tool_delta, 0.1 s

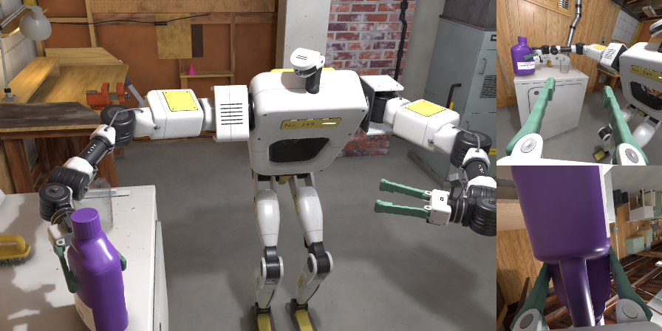R -319 672 758, 62 26 -74, 77 0 64, 98. L 364 601 991, -93 0 36, 36 0 93, 100. Camera 837, 1 46 89, 100 -2 0

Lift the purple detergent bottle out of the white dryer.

R489502496500501500490 L507502500500500500500
